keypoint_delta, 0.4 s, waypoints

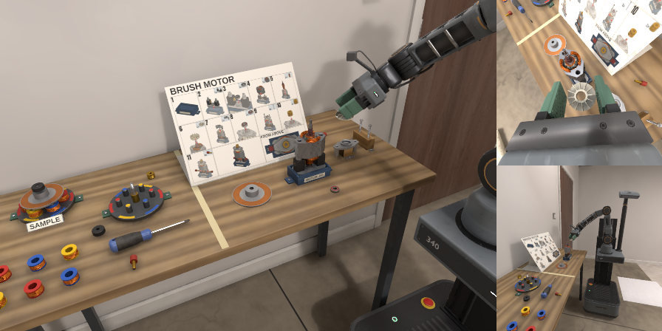R 240 424 899, -77 64 5, 7 1 100, 48. Base. Camera 634, -3 56 83, 100 6 0

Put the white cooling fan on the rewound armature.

R436481475498500518505498508 B500500500
